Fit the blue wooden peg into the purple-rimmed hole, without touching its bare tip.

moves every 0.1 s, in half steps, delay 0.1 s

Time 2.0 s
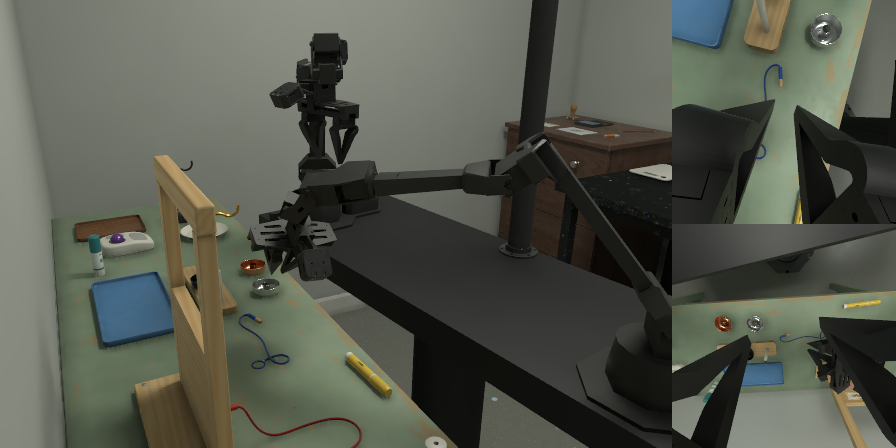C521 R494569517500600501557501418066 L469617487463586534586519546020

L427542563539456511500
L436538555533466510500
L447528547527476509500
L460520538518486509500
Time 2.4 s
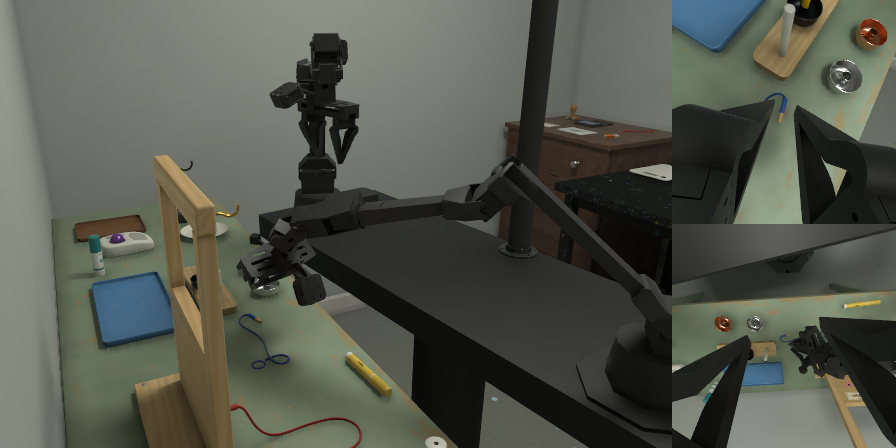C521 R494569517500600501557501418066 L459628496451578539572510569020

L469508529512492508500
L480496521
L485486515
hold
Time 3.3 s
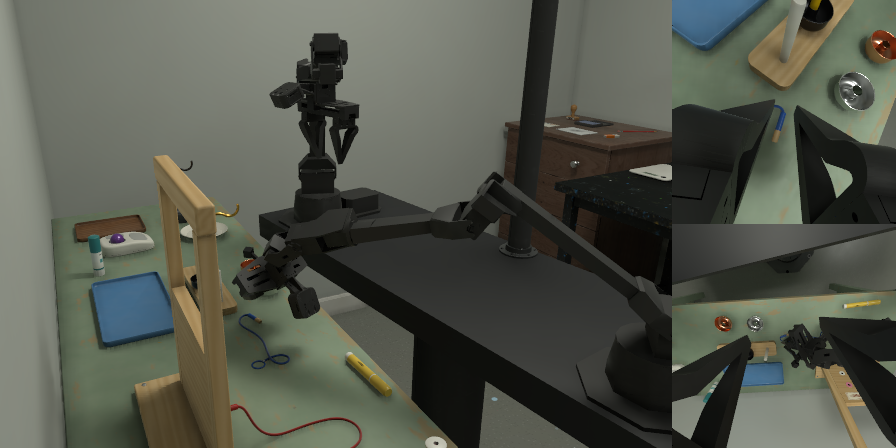C521 R494569517500600501557501418066 L456634500448575541568507573020

L502514510
L501526512501504503500
L501530512
L499526511
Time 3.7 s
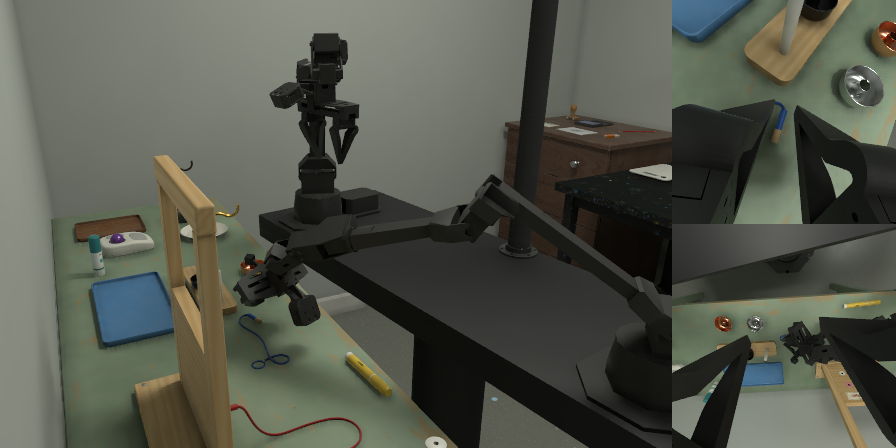C521 R494569517500600501557501418066 L456639500449575541569507572020

L494512511
L495502509
L495494506
hold
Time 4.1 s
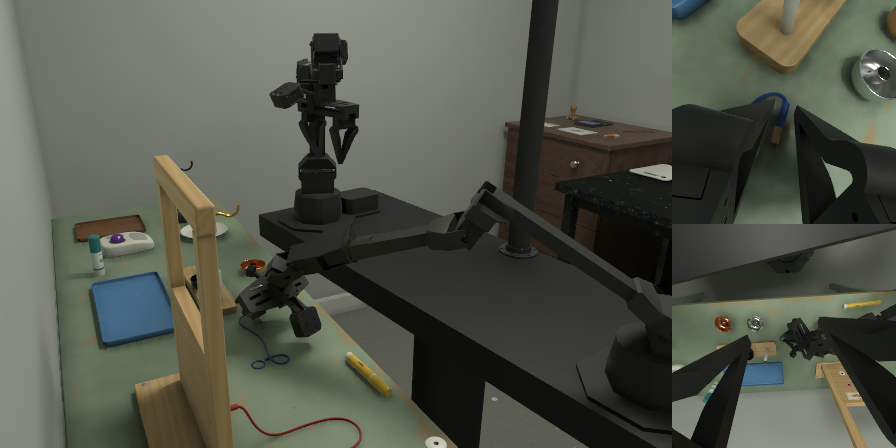C521 R494569517500600501557501418066 L456645501449576541569507572020

L495484506
hold
L495478506
L491458509504500509500
L488444510505498512500
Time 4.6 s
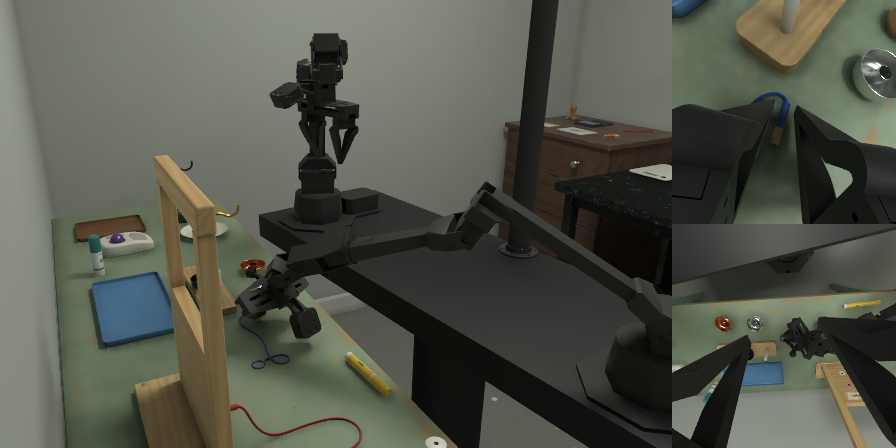C521 R494569517500600501557501418066 L456645501449576542569507572020

L491464509504498509500
L496484507503500504500
L498486508
L499488506
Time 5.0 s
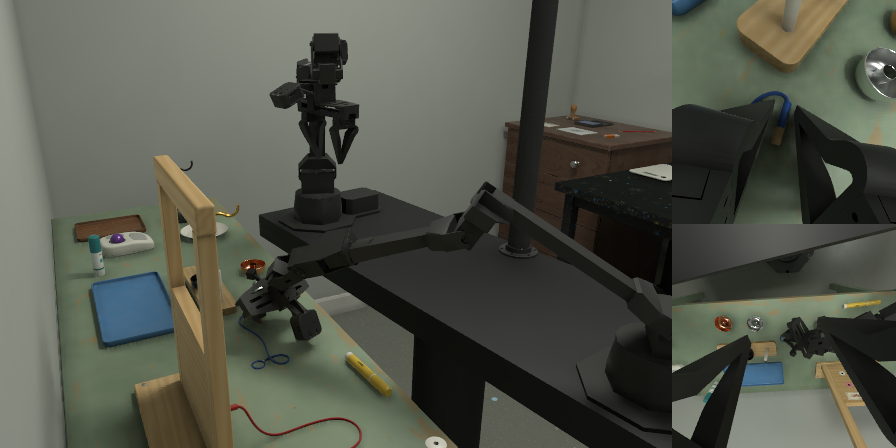C521 R494569517500600501557501418066 L456646501448575541569507572020

hold
hold
L497484505501500503480
hold
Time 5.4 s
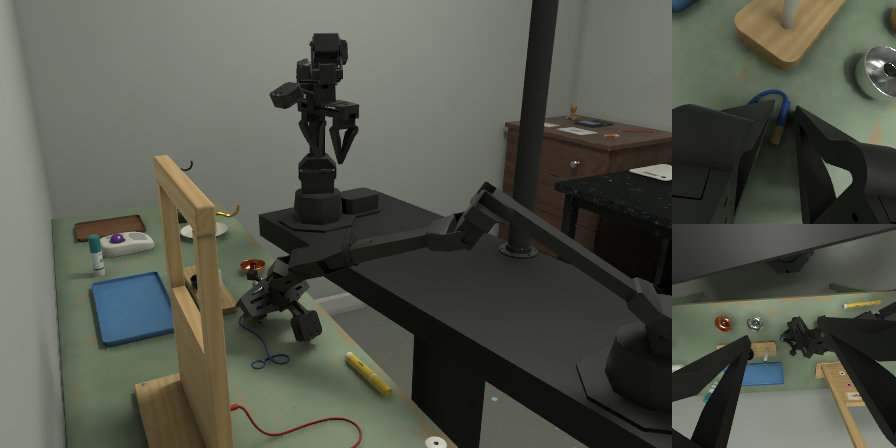C521 R494569517500600501557501418066 L457646501449575542569507572020

hold
L496484507
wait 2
L495454506501504507508
L494428503498508512500
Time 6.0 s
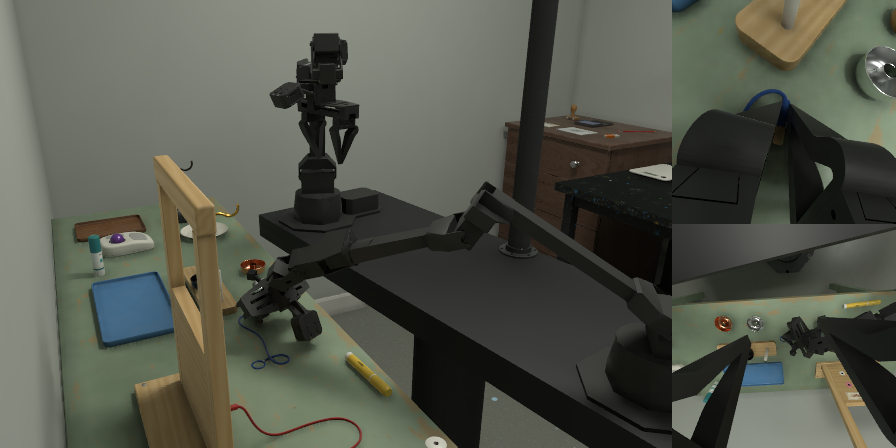C521 R494569517500600501557501418066 L457646501449575542569507572007

L500416500491518513500
L506408497485528512500
L514406489477540513500
L525412482471548512500
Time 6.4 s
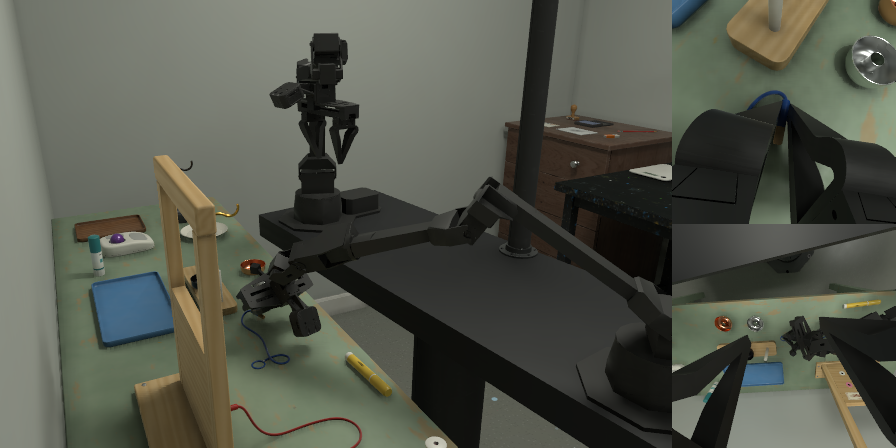C521 R494569517500600501557501418066 L459643501452577542577513563007

L539418473466556509500
L553424467463562506500
L564434463464566504500
L570442460466568500500
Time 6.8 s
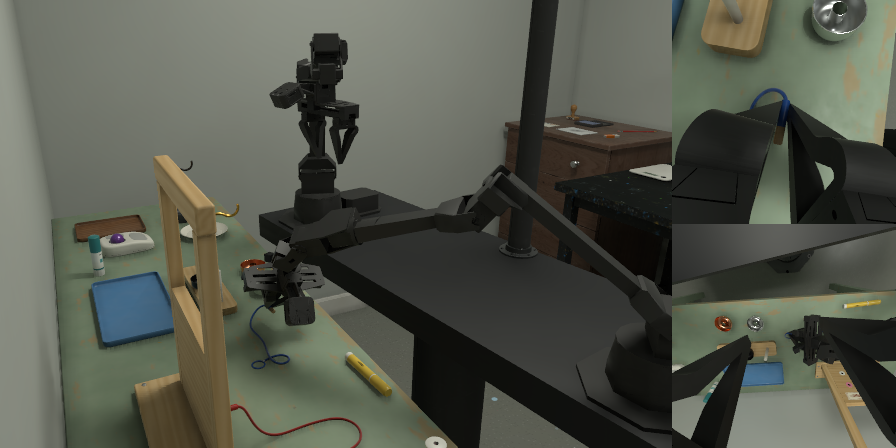C521 R494569517500600501557501418066 L467639497465585539592524530007

L572452456468568497500
L573458455470568493500
L572464456472570492500
L570470460478572491500
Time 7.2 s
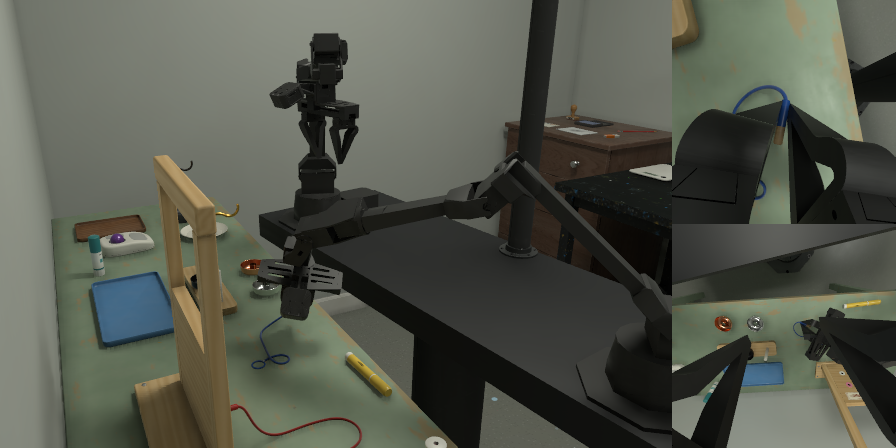C521 R494569517500600501557501418066 L480639490485594532597520487007

L561484464481574488500
L551498468484572487500
L538506475485568490500
L526514480482560495500
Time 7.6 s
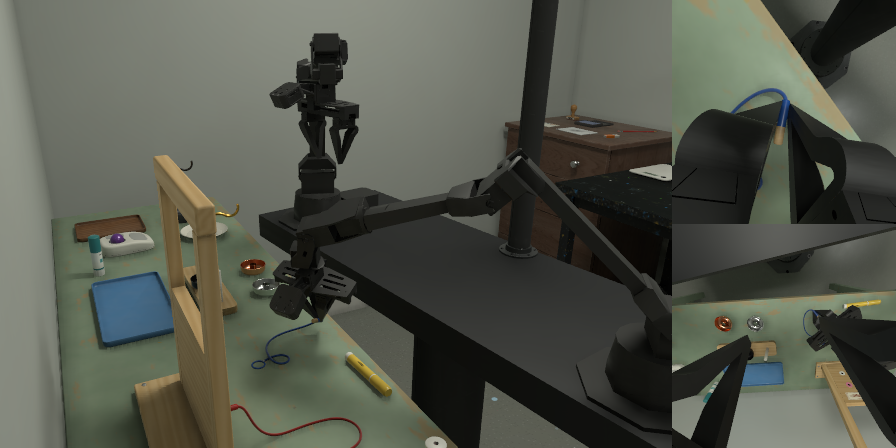C521 R494569517500600501557501418066 L491641484505597523583508445007

L514506487477548506500
L502494492472538519500
L493488496464524531500
L485484494459514544500
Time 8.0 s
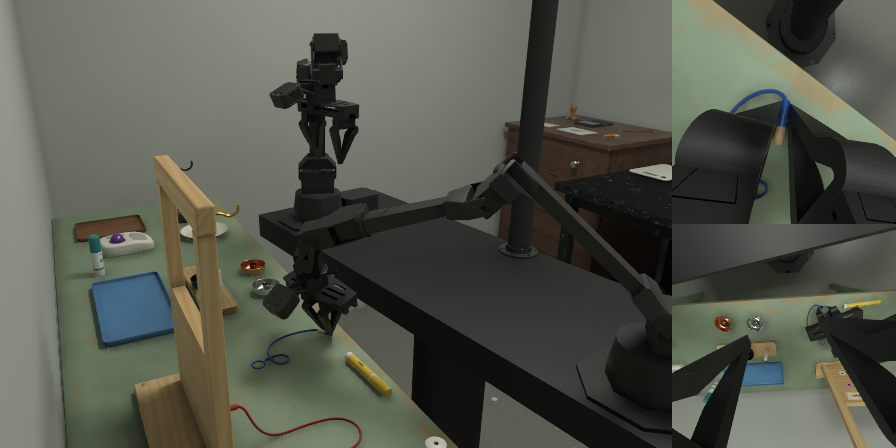C521 R494569517500600501557501418066 L494645481509599507566500425008

L481476493452508554508
L478476486449506559500
L475474483447506563500
L474472480447506563500
